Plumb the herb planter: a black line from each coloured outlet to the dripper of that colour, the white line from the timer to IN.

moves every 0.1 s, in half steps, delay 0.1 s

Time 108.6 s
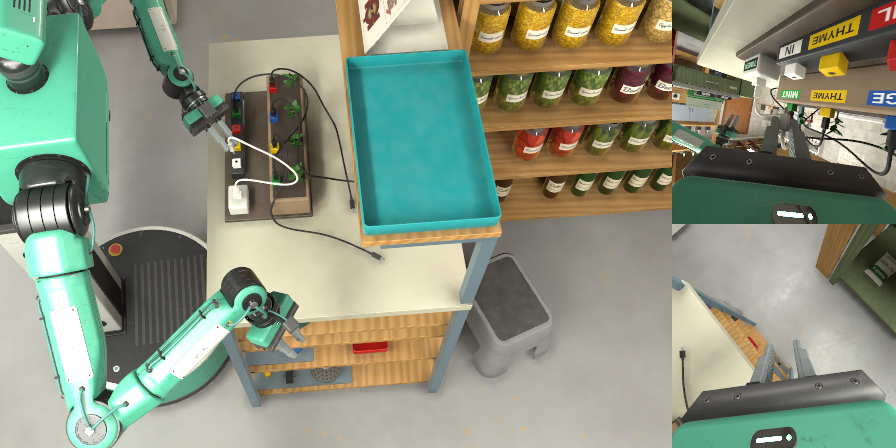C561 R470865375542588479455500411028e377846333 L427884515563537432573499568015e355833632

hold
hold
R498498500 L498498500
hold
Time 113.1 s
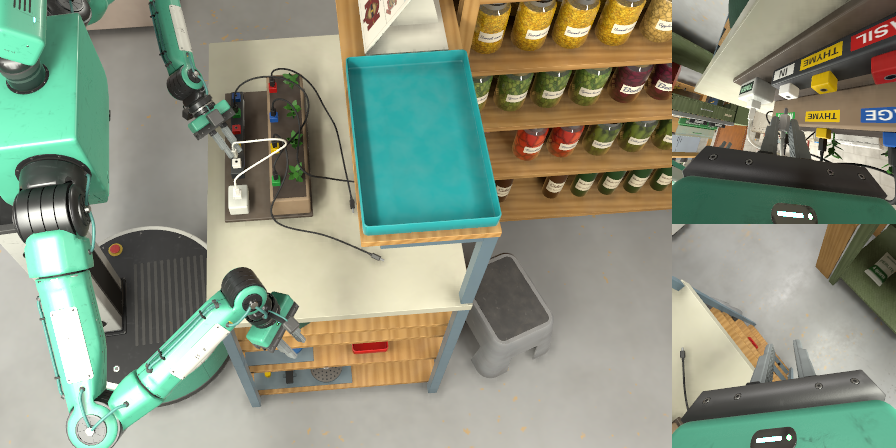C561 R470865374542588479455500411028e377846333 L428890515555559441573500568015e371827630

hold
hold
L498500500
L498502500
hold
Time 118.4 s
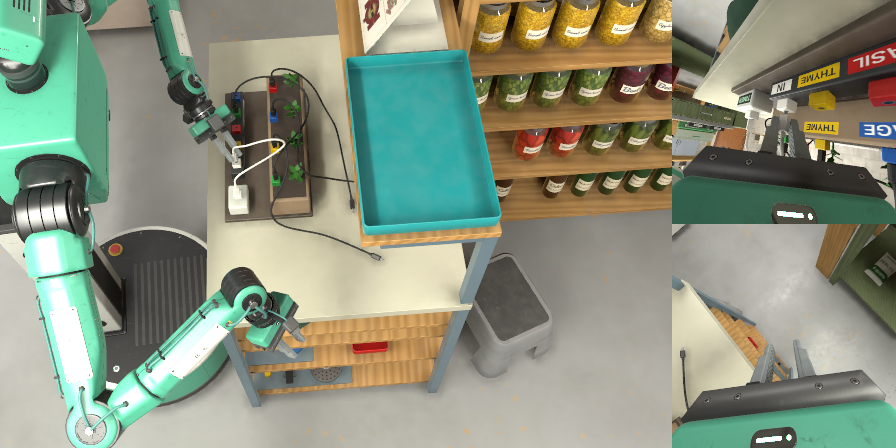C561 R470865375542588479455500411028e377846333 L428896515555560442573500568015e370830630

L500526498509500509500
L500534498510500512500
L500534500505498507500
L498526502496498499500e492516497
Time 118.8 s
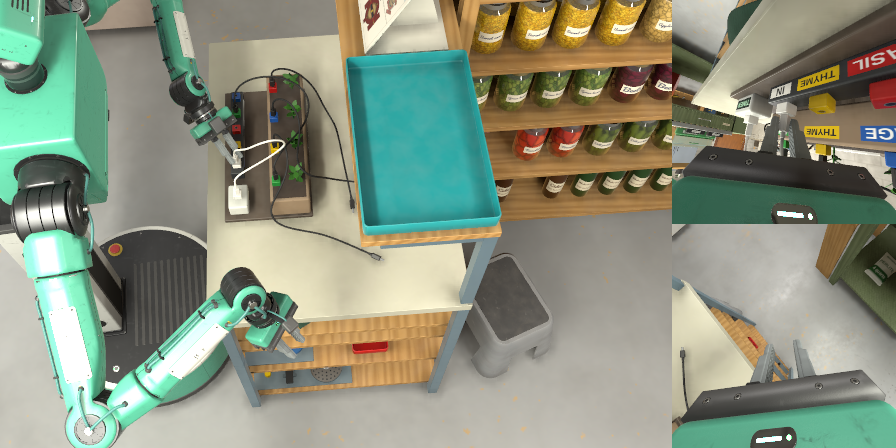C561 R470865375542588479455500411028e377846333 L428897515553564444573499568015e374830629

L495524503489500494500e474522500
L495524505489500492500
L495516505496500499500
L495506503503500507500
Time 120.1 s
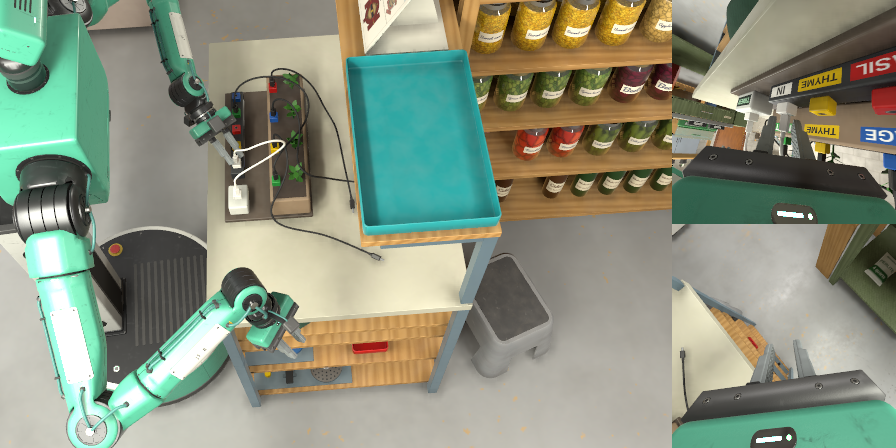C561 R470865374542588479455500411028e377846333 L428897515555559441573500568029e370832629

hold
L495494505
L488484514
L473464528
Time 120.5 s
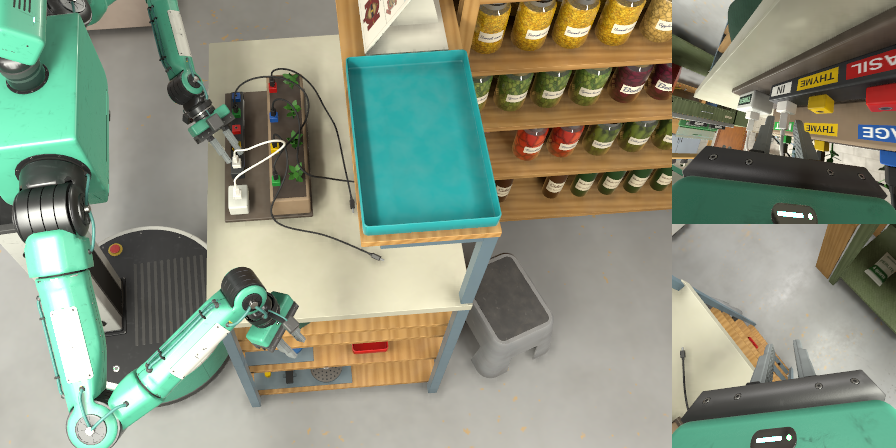C561 R470865375542588479455500411028e377846333 L427896516555559441573500568029e369830630

L459436542
L475416543498496502500
L515406531495488509500
L559414513487480516500e527446506
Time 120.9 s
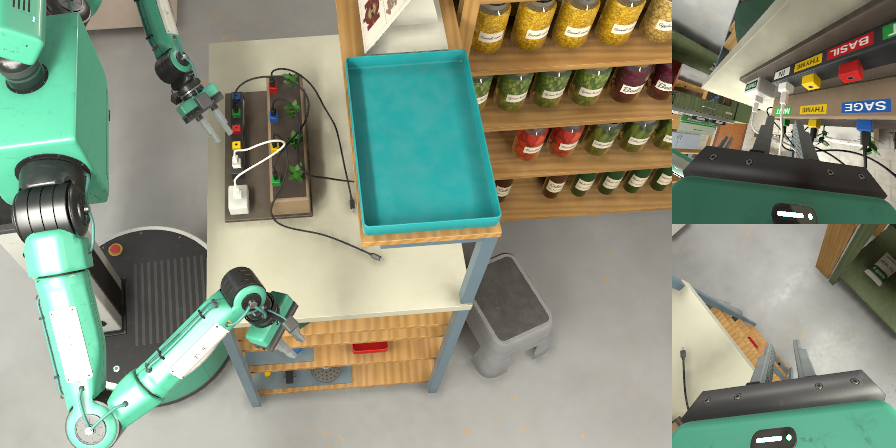C561 R470865375542588479455500411028e377846333 L422884523555559441572501569029e359819636

L587428501482472524500
L600440495479466529500
L600446493477462533500
L594452492474458534500
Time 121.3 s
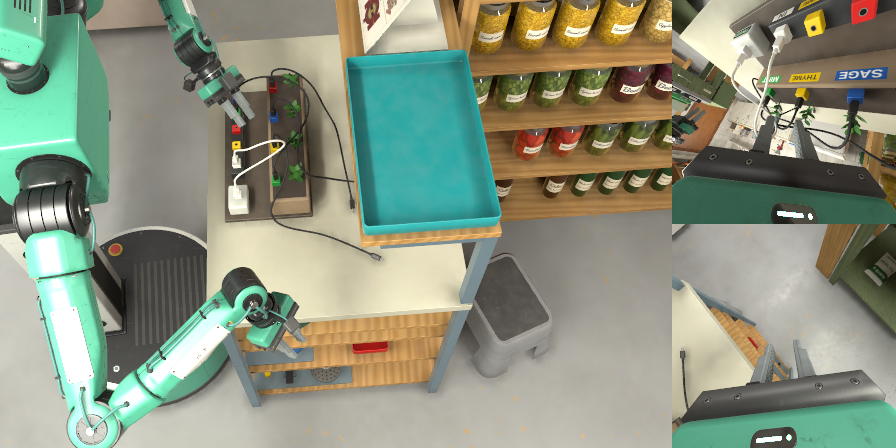C561 R470865375542588479455500411028e377846333 L441867524557562446552524582029e368810636

L592458494474456536500
L590466492474456536500e574488469
L589476488474456538500
L586492483475454541500
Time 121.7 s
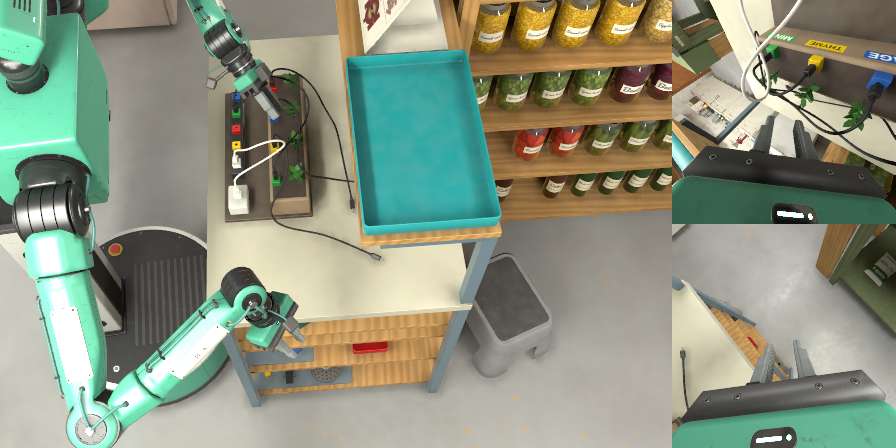C561 R470865375542588479455500411028e377846333 L461859523556567451515550585029e383808631

L580506478475454543500
L573520475475454543500
L565534474477454543500
L557546472479454545500e563526443
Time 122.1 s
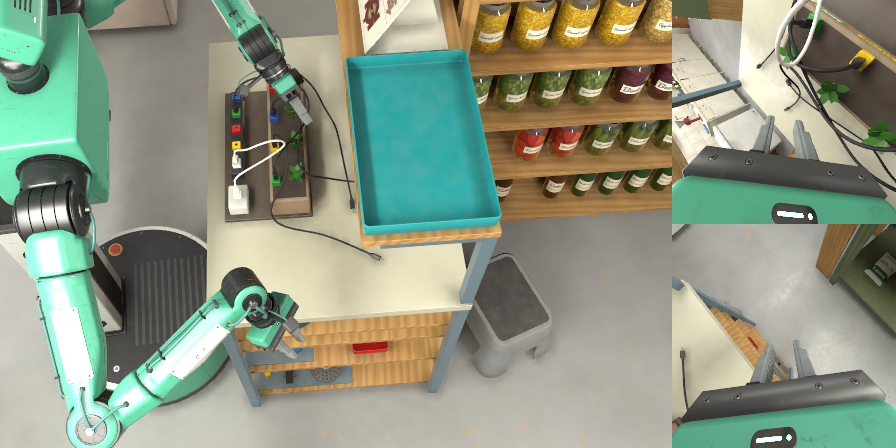C561 R470865375542588479455500411028e377846333 L478861518549575456469562572029e399811621

L547556469481452546500e560526440
L539562470483452546500
L535564469485454546500
L533566471486454548500
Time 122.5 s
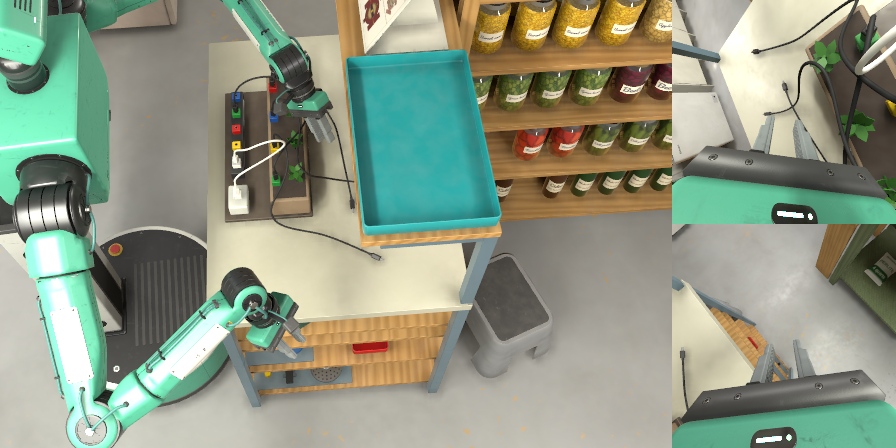C561 R470865374542588479455500411028e376846333 L488874511536584460428553545029e411816609

L535566469486452548500
L540568466491452547500
L546566465493454545500e549528408
L554554464495458544500
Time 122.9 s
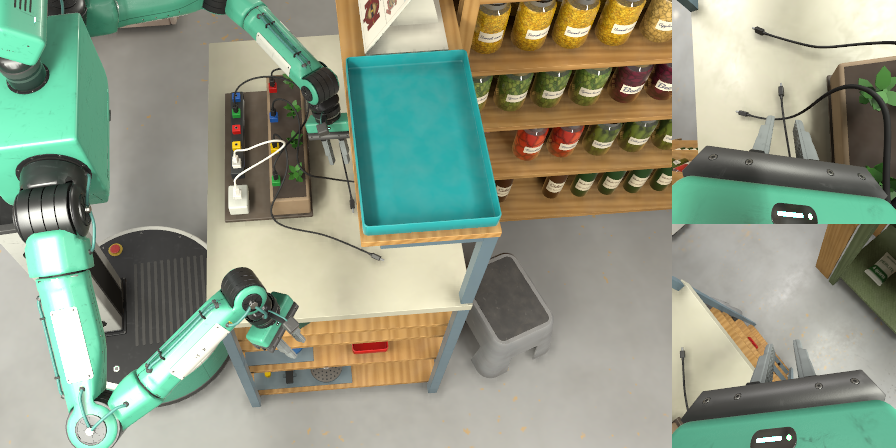C561 R470865375542588479455500411028e376846333 L496888504518591462404525512029e421825594

L566532466498462538500
L555522470500472528500
L529524480500486512500
L507524493
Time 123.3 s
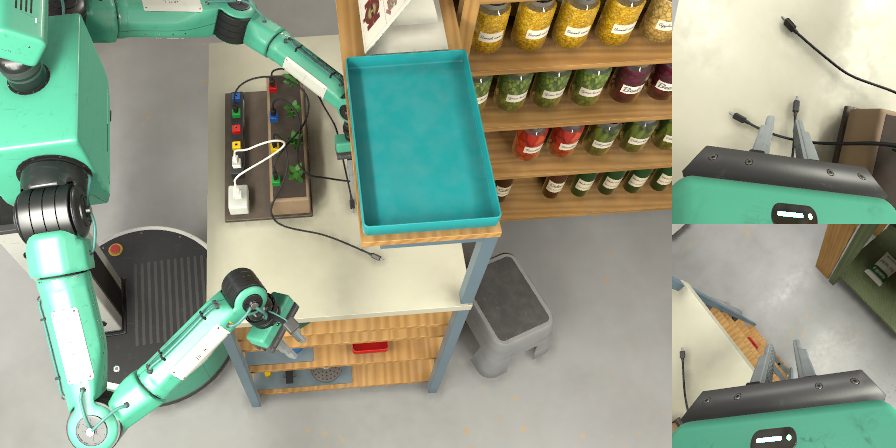C561 R470865374542588479455500411028e376846333 L508896497504593463401499488029e430828572

hold
hold
L498498502
hold
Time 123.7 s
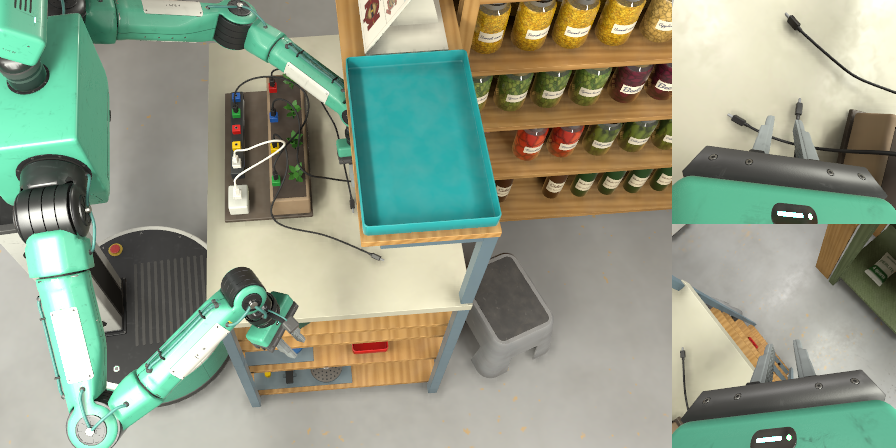C561 R470865375542588479455500411028e376846333 L508899496505593463401500487029e431830569

L494504497500500500497
L487510492500498500500
L476524484500494500500
L467538477500488500500
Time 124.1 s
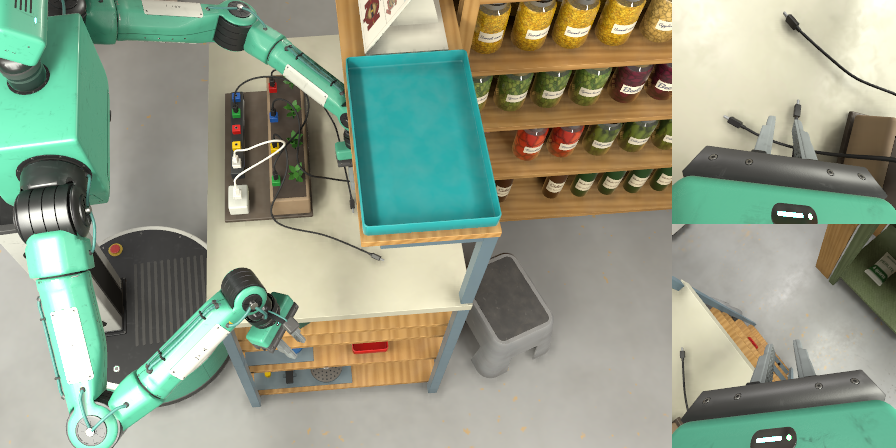C561 R470865374542588479455500411028e376846333 L507901495505593463401500486026e430830568

L469546477500488500500
L478548482e492522487
L489542492498498500500e497518483
L494530497
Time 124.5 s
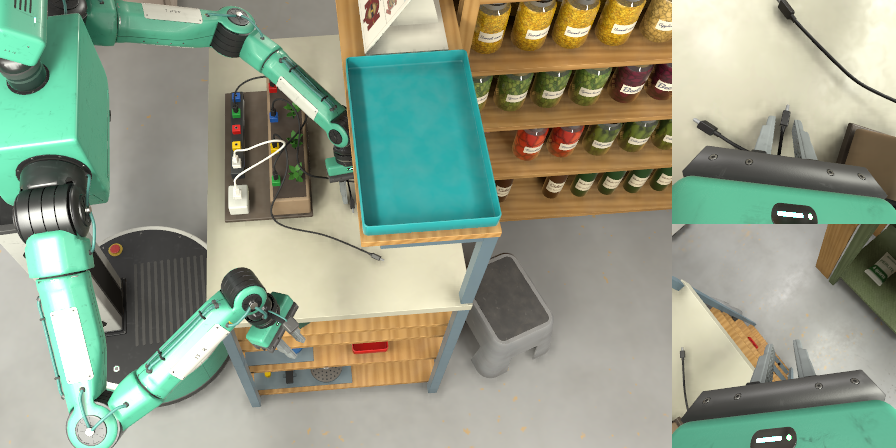C561 R470865374542588479455500411028e376846333 L502911490507593464402500480026e429835568

L496516501
hold
hold
hold
hold
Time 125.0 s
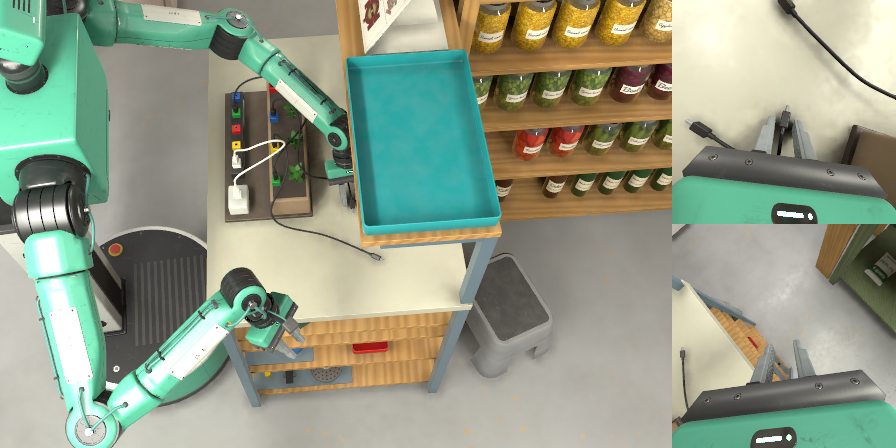C561 R470865374542588479455500411028e377846333 L502913490508592463402500480026e428837567

L498504502502500500488
L498500502502500500474
L498498500
L498498500
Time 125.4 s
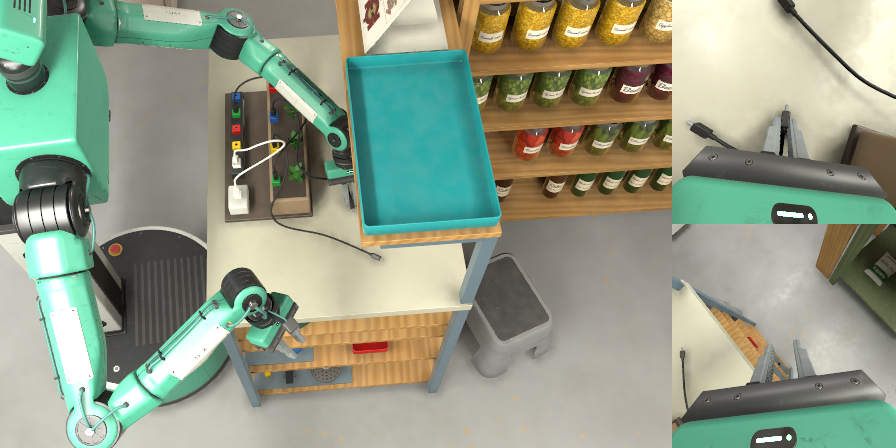C561 R470865374542588479455500411028e377846333 L502913490508593463402500480011e428836567

hold
L498496502
L498484502
L498470502
L498458502
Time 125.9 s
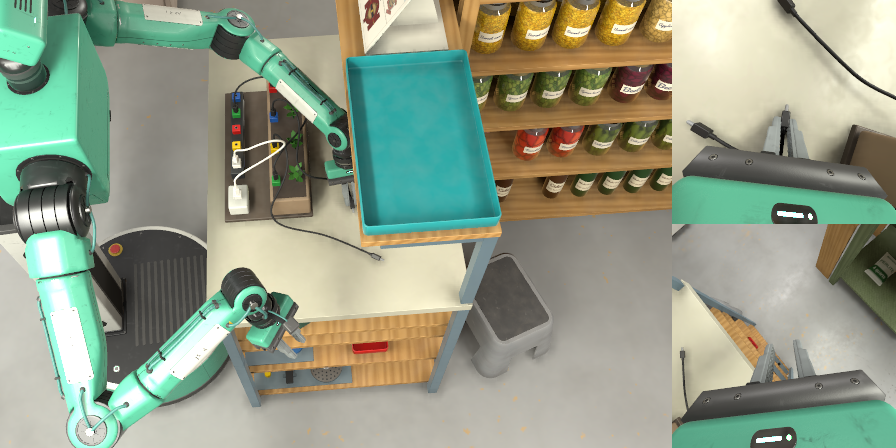C561 R470865374542588479455500411028e376846333 L502912490508593464402500480011e428836567

L498456502
L498468502
L498486502
hold
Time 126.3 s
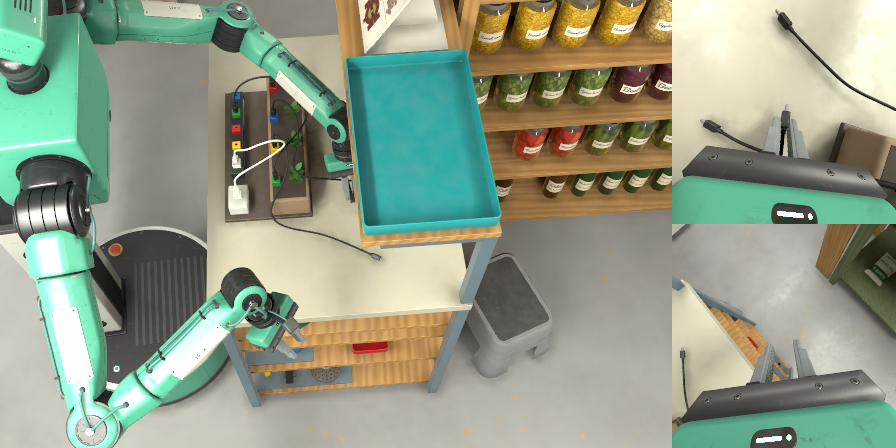C561 R470865374542588479455500411028e376846333 L502904490508593464402500480011e429833570

hold
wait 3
L496496501
hold
hold
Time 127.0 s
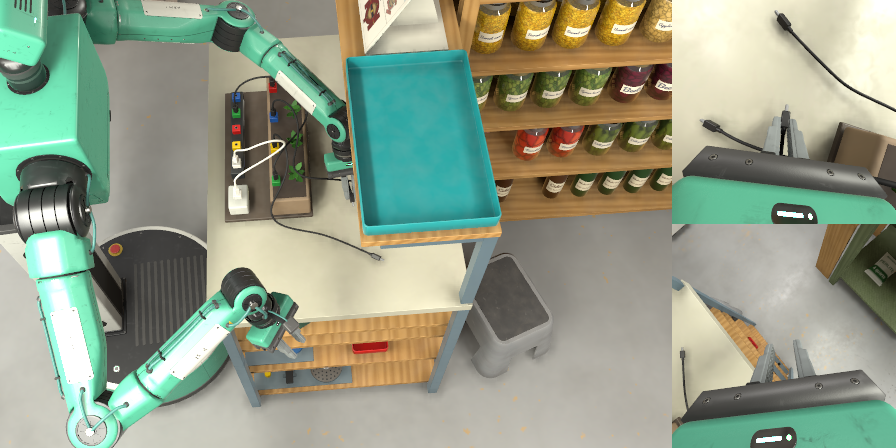C561 R470865374542588479455500411028e376846333 L502904490508593463402500480011e429833570

hold
L497480504
L499460508498502500500
L500440528487514492500e491482545
L496432552476528482500e472490577
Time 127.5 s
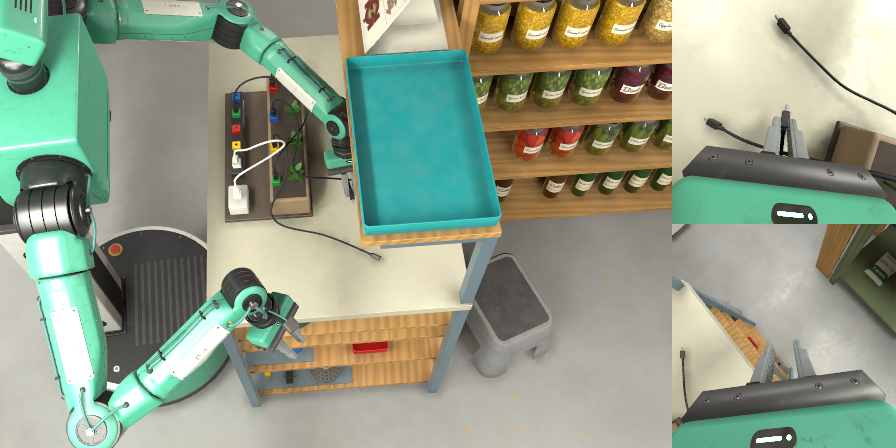C561 R470865374542588479455500411028e376846333 L502900491508593463402500480011e429831572

L489434573468538471500e450506600
L478444579465542464500
L470444576466542458500
L466436565467540454500
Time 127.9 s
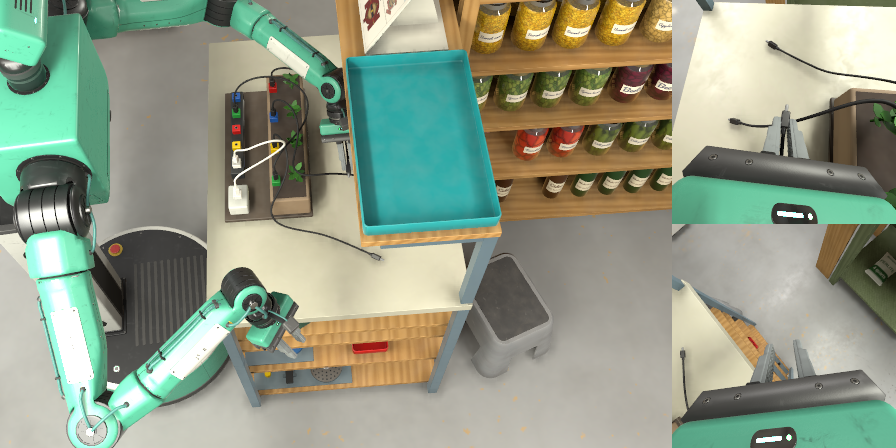C561 R470865375542588479455500411028e377846333 L500887504512581443402517504011e419831591

L463432557469540451500
L463432555472538445500
L463430555477534442500
L459432554481530438500
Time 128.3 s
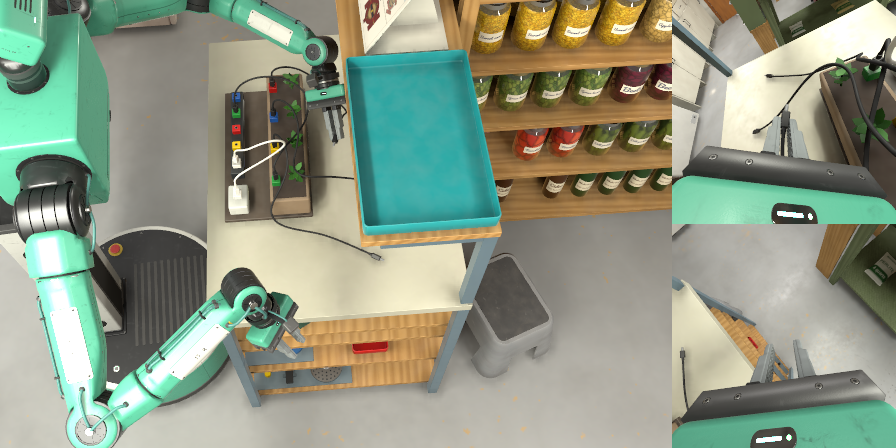C561 R470865374542588479455500411028e376846333 L493874516518561423419553523011e403837607

L455434554488528435500e426514545
L449442553496526433500e426508543
L441452552505524432500e423504543
L434464546510522433500e419500540
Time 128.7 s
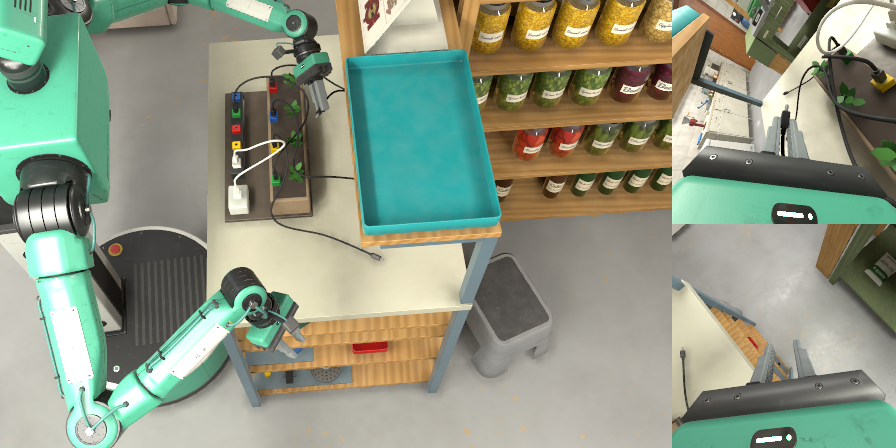C561 R470865375542588479455500411028e376846333 L484860528525544414457585531011e387840617

L427476541516520434500e417494540
L422490534522520435500e417488538
L419506528530520438500
L420518520534520438500
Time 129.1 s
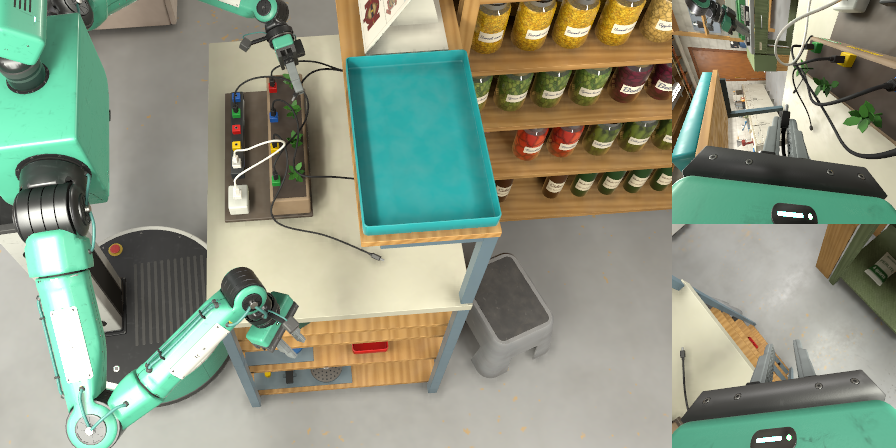C561 R470865375542588479455500411028e376846333 L469855537532540414507589544011e368839626

L419528514537522441500
L420534510541522444500
L422538508543522446500
L420542506544524450500
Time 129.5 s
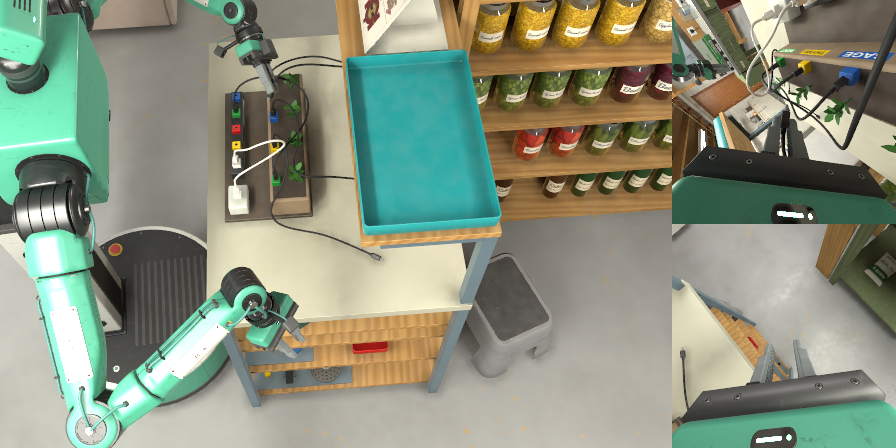C561 R470865375542588479455500411028e377846333 L452861540538548421549562561011e352832633

L418548506546526452500
L418554507545526456500
L422566506538522463500
L433572504531516472500
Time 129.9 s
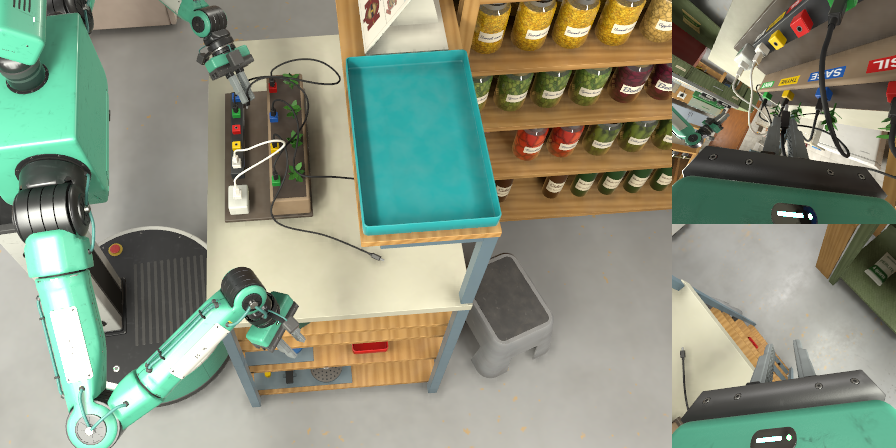C561 R470865375542588479455500411028e377846333 L435871541543558431576519563011e341822637

L457564501517510484500
L482548501
L496526501
hold
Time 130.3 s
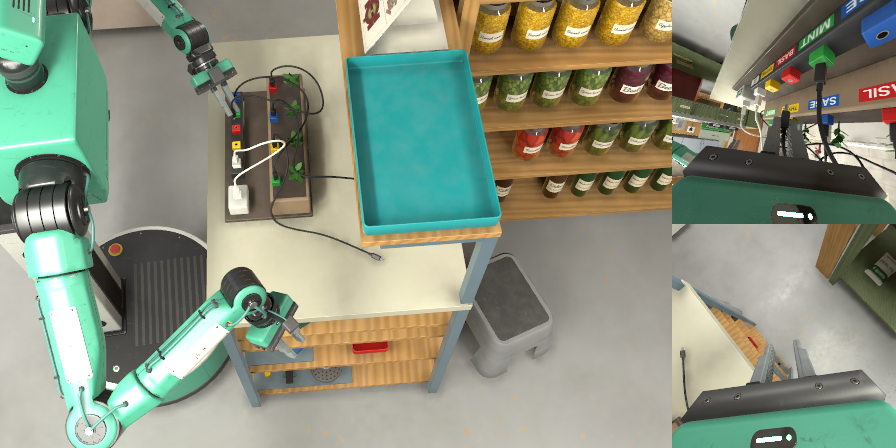C561 R470865375542588479455500411028e377846333 L426884542545561435582500557011e336821637

L498500500
hold
hold
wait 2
L500498498
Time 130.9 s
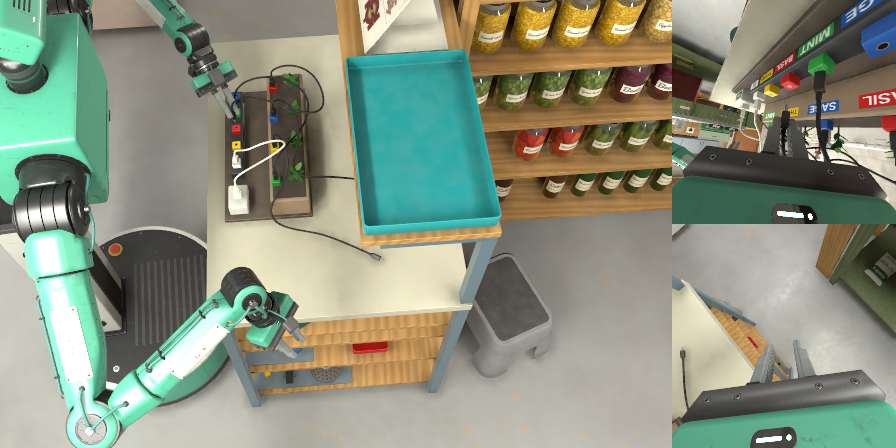C561 R470865375542588479455500411028e377846333 L426886542545561435582500557011e336821637

hold
hold
hold
L498514500502500500500
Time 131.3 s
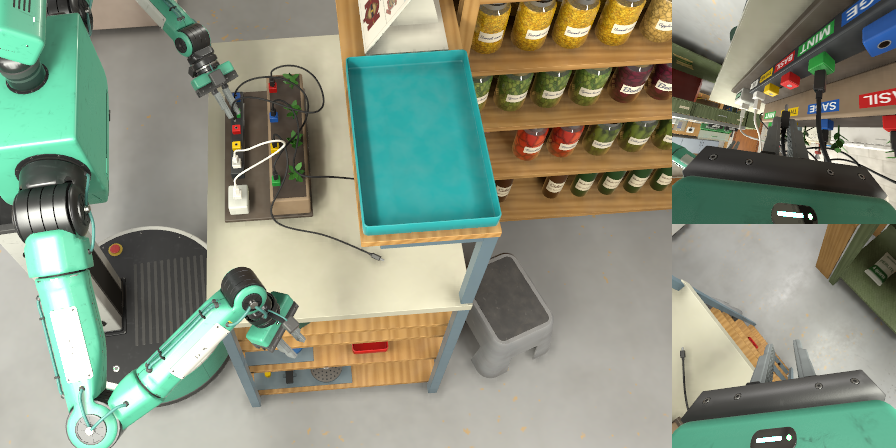C561 R470865375542588479455500411028e377846333 L426886542545561435582500557011e337822637

L498528498504500503500
L498532498
L498524500
L498518502
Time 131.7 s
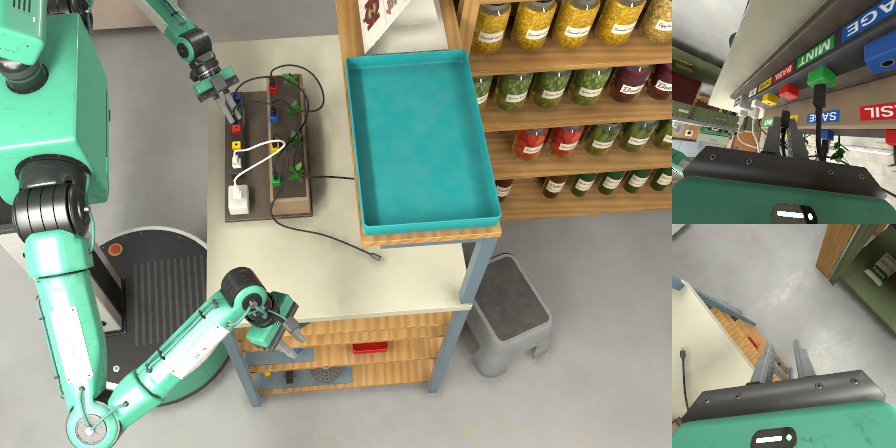C561 R470865375542588479455500411028e377846333 L426891542544563436582500557011e337825636

L498514502
L498512500
L498512500
L498512500
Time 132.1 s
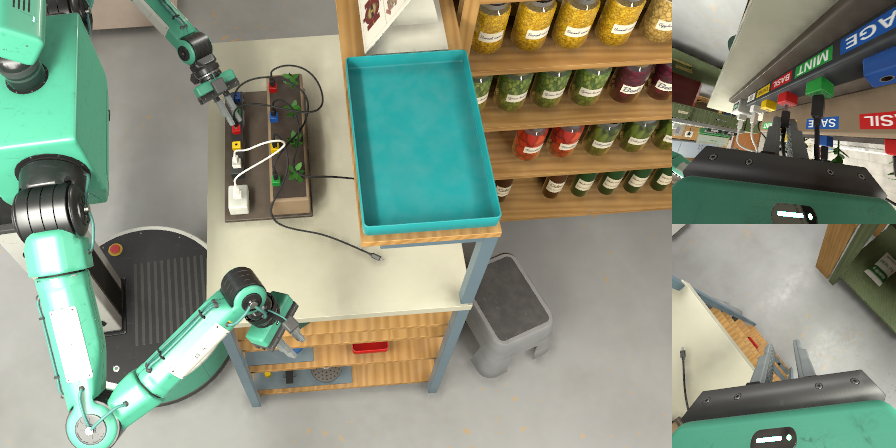C561 R470865375542588479455500411028e377846333 L426893542545563436582500557011e337827635

hold
hold
hold
L498516498504500503500
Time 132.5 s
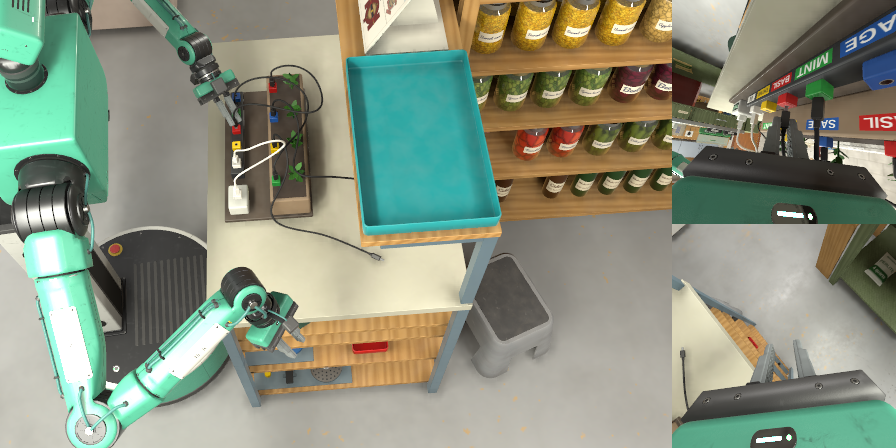C561 R470865375542588479455500411028e377846333 L426894542545563436582500557011e337827635

L498522500508500503500
L498530498509500507500e509524491
L501536496511500510500e514528490
L498536498505500505500
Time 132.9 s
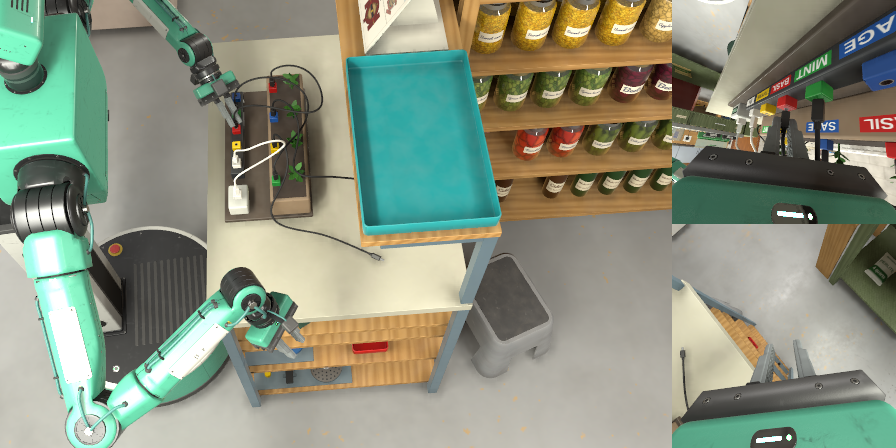C561 R470865374542588479455500411028e377846333 L426895542544566439582499557011e338828635

L498532500496500499500
L496524501489500494500
L495522503489498494500
L495514503
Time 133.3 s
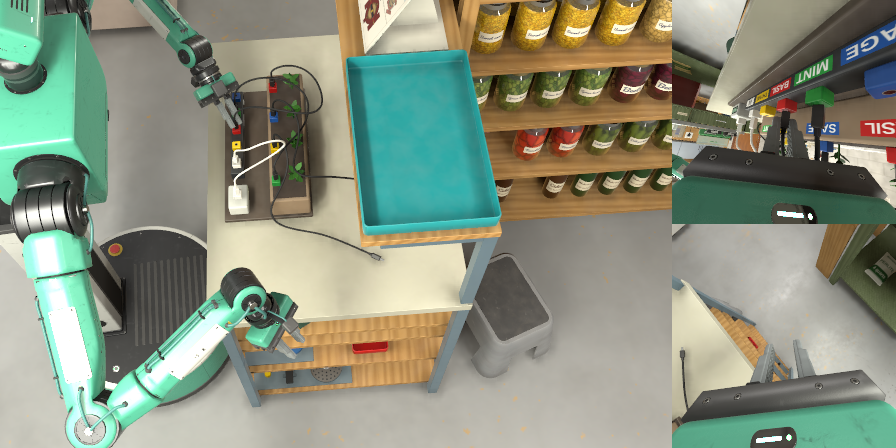C561 R470865374542588479455500411028e377846333 L426896542546561436582499557011e338828635

L497506504501500504500
L497500504
L497494504504500503500
hold
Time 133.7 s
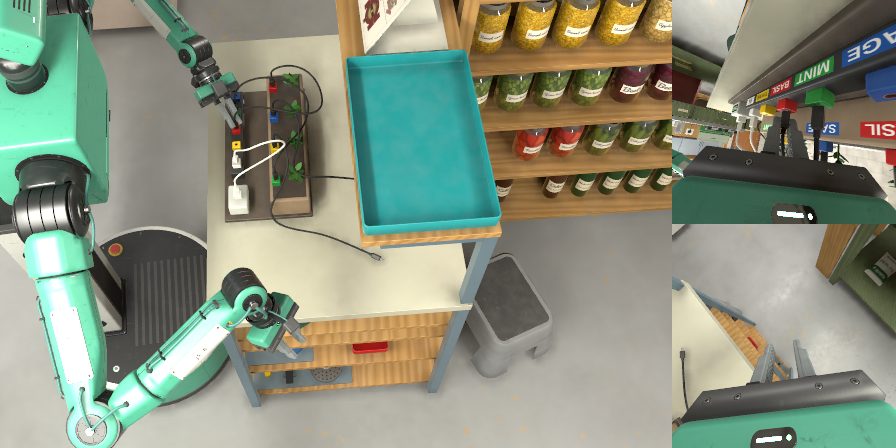C561 R470865374542588479455500411028e377846333 L426896542545561435582500558011e338827635

hold
hold
hold
L495492503500500500517
hold
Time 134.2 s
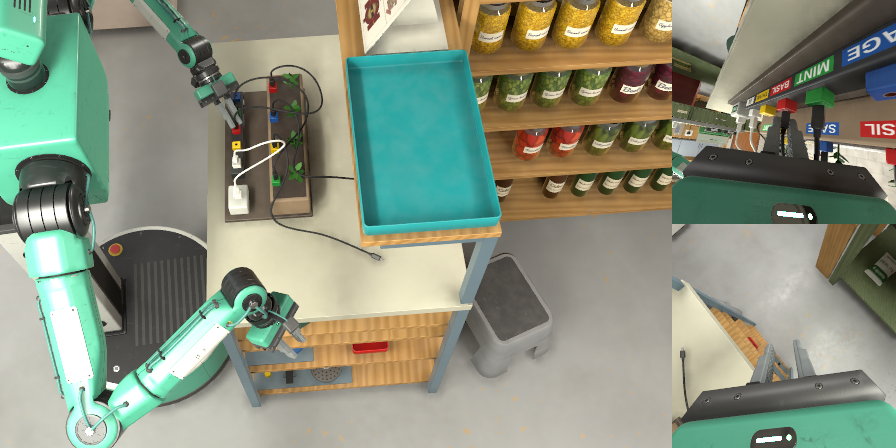C561 R470865375542588479455500411028e377846333 L426896542545562436582500558011e337827635

hold
L498498502
L498498502
L492490511504500503500
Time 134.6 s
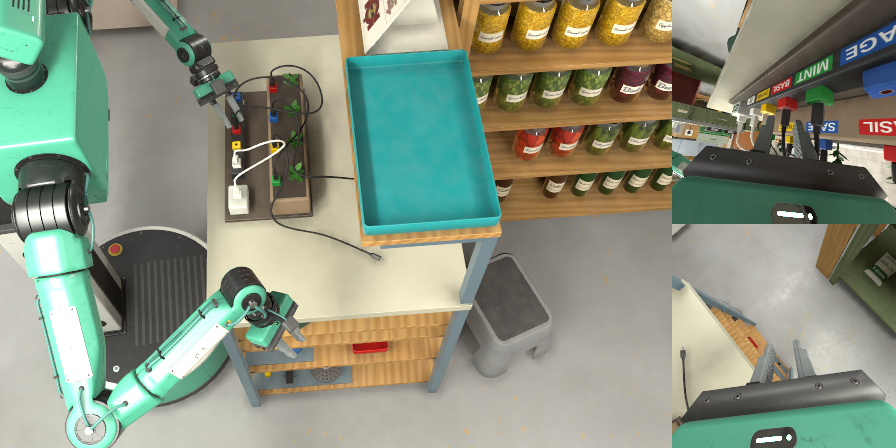C561 R470865375542588479455500411028e377846333 L426895542545562436582500558028e337826636

L482480524509500505500
L467466541526502516500
L457454556540502529500
L460436561546504527500
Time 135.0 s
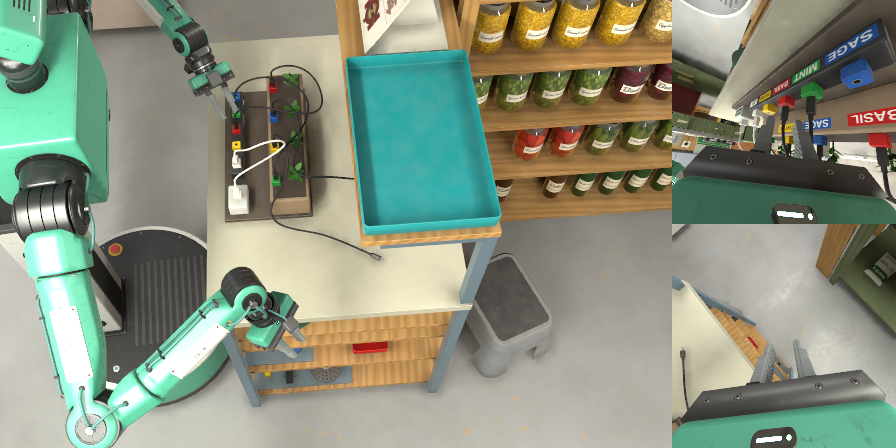C561 R470865375542588479455500411028e377846333 L421890549539573444582500557028e336819638

L474420549544508519500
L507406517534518501500
L539398484523530485500
L560400463516538476500
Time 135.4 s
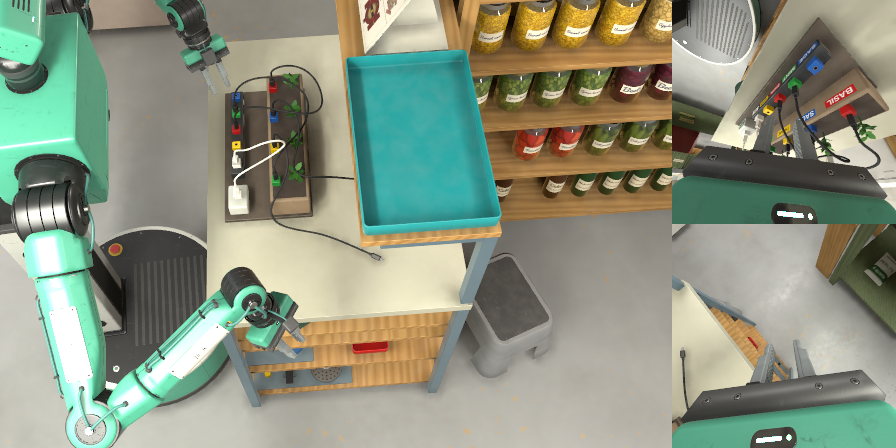C561 R470865375542588479455500411028e377846333 L419872556530589464587491549028e337808640

L568408454516540474500
L573418447518540473500
L576428443521542471500
L579446435525544469500
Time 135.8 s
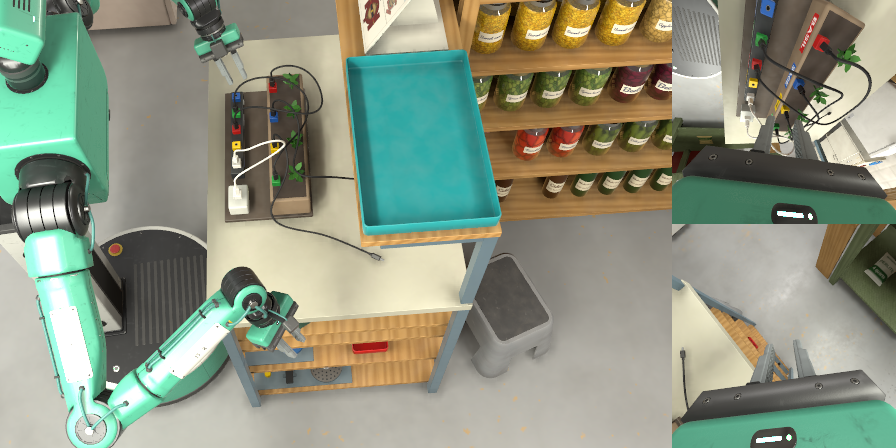C561 R470865375542588479455500411028e377846333 L434854546535587466593470520028e354823636

L580464429527544470500
L580488425527544472500
L578510425528544474500
L574532427530544474500
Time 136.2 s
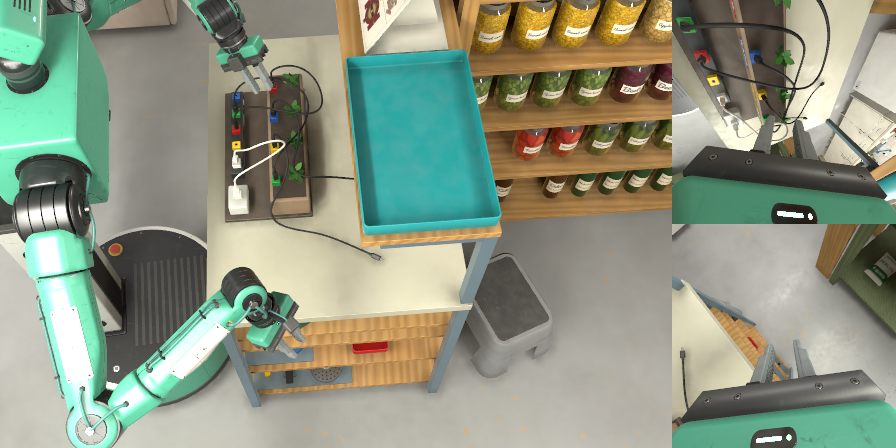C561 R470865375542588479455500411028e377846333 L452848531542586470586451482028e381834624

L570546428532546477500
L565554431534546479500
L563558433533544481500
L565560435535544481500
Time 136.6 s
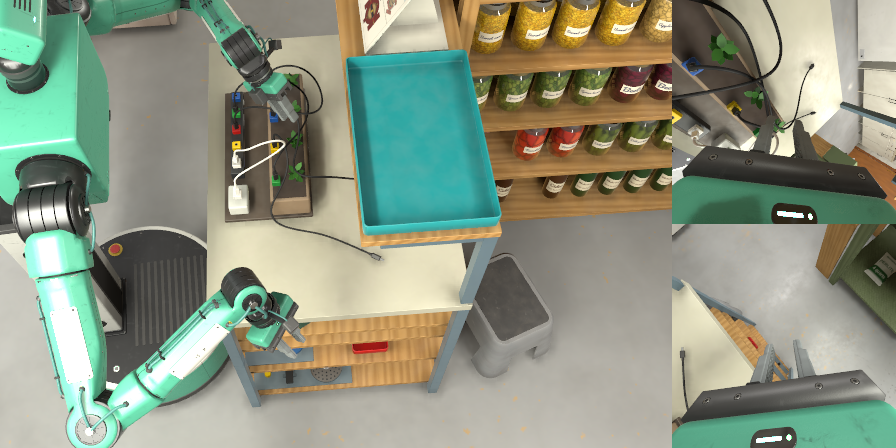C561 R470865374542588479455500411028e376846333 L467858516546585476565449443028e399838609

L568560440535544483500
L573562445536544487500
L579562449536544489500
L584562454536542491500
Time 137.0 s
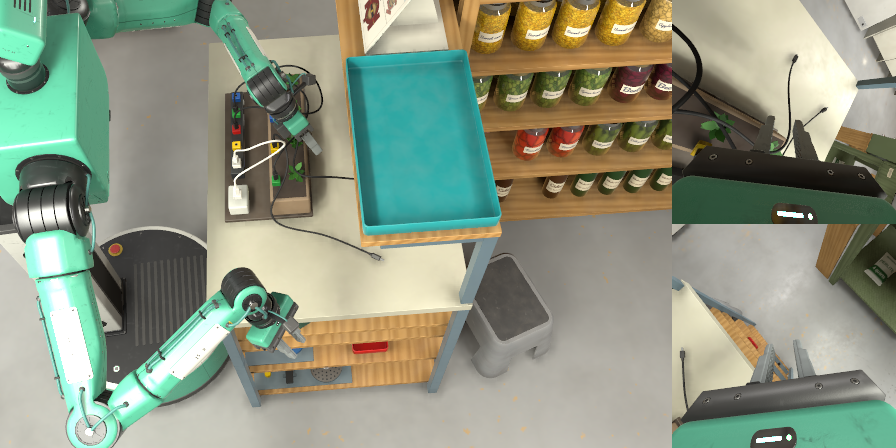C561 R470865374542588479455500411028e376846333 L483871503548586484537463415028e413838595

L589562461533540493500
L596562470533540495500
L598562479531538497500
L596566484527532496500
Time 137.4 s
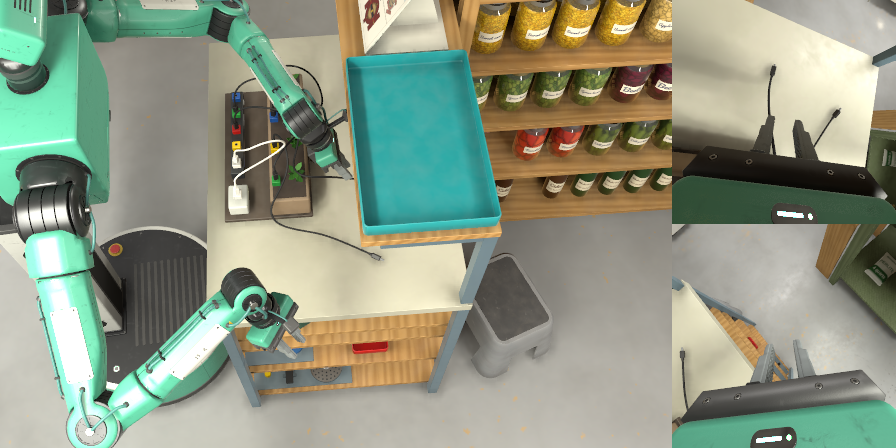C561 R470865374542588479455500411028e376846333 L503883494547588492508487401028e425834579

L585570489523526497500
L557560497512516498500
L528544500
L507526505
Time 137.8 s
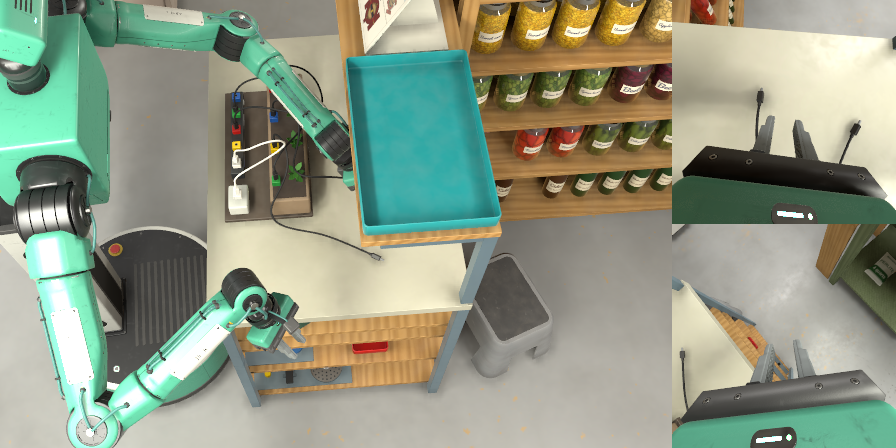C561 R470865374542588479455500411028e376846333 L518896491547588496491501400028e431833563

hold
hold
L498500502
L498500502
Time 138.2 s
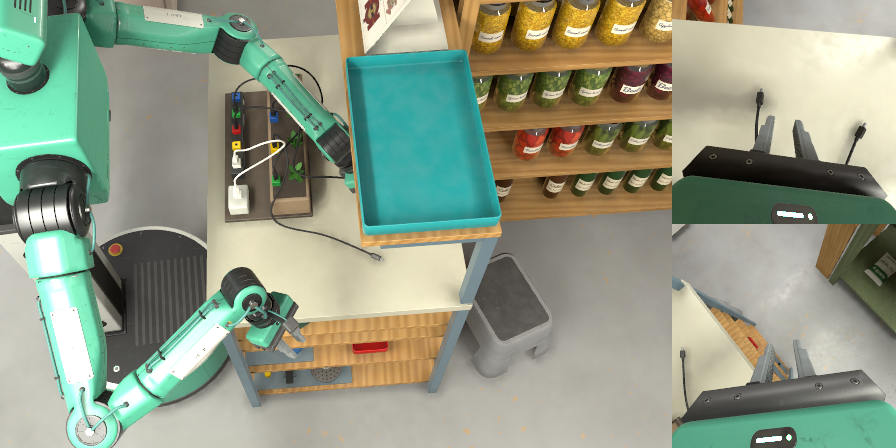C561 R470865374542588479455500411028e376846333 L519898492547588496491500400028e430834561

hold
hold
L495500503
hold
L497498504
